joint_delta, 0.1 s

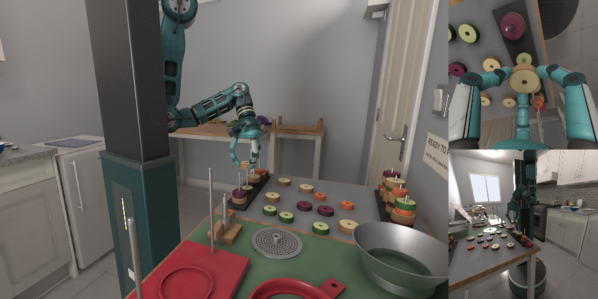R joints 40 -16 130 -41 -104 -111, 190 -183 982, 0 0 -100, 54 84 0, 43, tips 0 -28 152, 27 15 152, -27 15 152. Torso joints 840. Base. Camera -469 -625 1231, 75 62 -25, 64 -77 -2

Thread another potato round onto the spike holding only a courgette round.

R500491449509544538485t500523490i472484485m528483485 B500500500
